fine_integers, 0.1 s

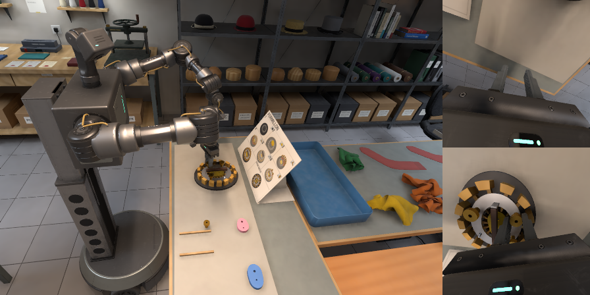R 514 -38 73, 0 0 -100, -33 95 0, 24. L 569 180 126, 0 0 -100, -99 -17 0, 35. Base. Camera 328 -964 904, 20 77 -61, 98 -20 7
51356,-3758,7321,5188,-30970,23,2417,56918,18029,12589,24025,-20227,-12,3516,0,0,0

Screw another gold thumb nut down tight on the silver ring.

51234,-3771,7300,12903,-28631,27,3917,56906,18002,12608,24029,-20232,-15,3516,19,0,2
